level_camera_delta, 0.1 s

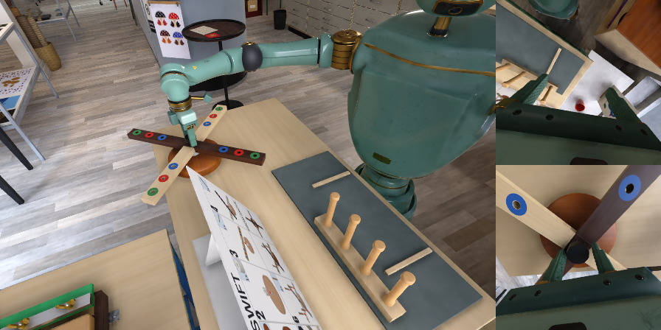R -224 527 702, 1 100 0, 52 0 -85, 49. L 457 347 242, 0 100 0, 69 0 -72, 110. Base. Camera 625, -4 69 73, 100 5 0

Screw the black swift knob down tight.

R500500500500500500498 L500500500 B500500500
